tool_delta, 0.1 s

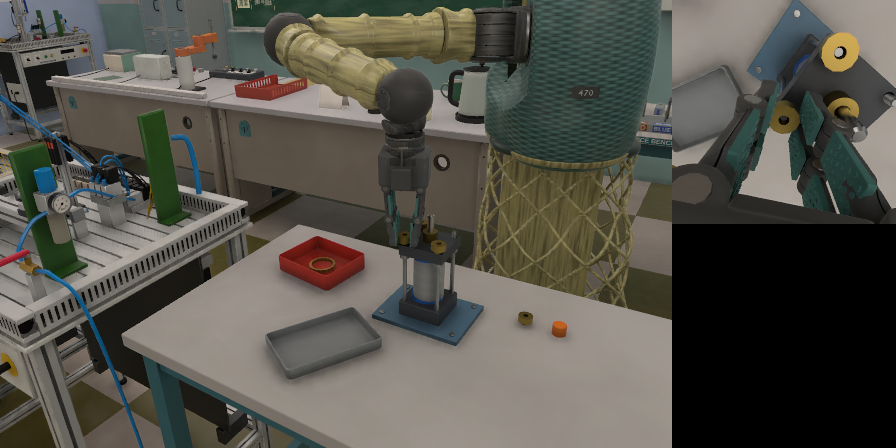R 97 428 869, 0 100 0, 97 0 -24, 22. Base. Camera 607, -2 43 90, 100 5 0

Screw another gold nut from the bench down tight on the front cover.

R500500500500500552488 B500500500
